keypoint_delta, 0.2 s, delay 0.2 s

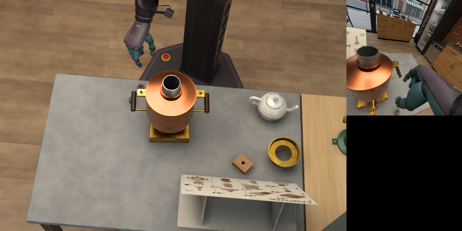R -48 1505 933, 25 94 -23, -64 -2 -77, 31, tips 15 14 125, 15 77 126, 6 44 74, -10 40 66, -22 39 60. Base. Camera 2571, 3 90 43, 100 -3 0

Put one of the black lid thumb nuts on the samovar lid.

R487589518458511542486512535t500503500i500499500m500500500r500499500l500500500 B500500500
